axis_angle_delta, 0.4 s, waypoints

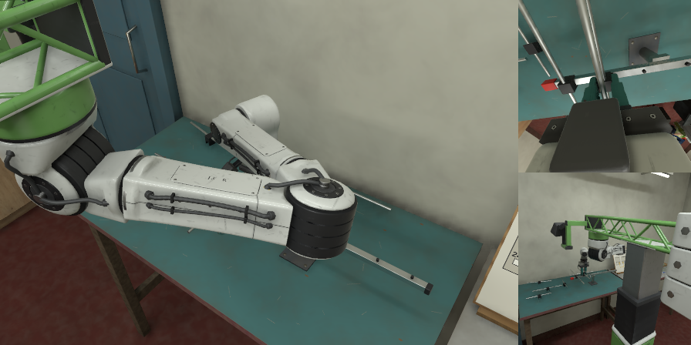R 702 -64 939, 0 0 -100, -1 -100 0, 25. Base. Camera 124 -540 1656, 58 49 -65, 60 -80 -5

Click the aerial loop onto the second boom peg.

position: 0.0 0.0 -1.2; rotation: 0.15 -0.98 0.11 0.1; gripper: 0.0
base: 0.0 0.0 0.0
